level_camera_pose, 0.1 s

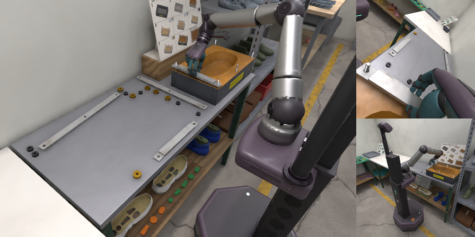R 122 563 1023, 0 100 -3, -57 -2 -82, 25, tips 16 26 124, 24 66 126, 6 66 125, -11 43 56, -22 42 51. Base. Camera 1509, 4 64 77, 100 -7 0
R530641506500600497443498418025t500500500i500500500m500500500r500500500l500500500 B500500500

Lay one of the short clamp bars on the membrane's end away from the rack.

R530642506500600497443498418010t500516495i499491497m500491497
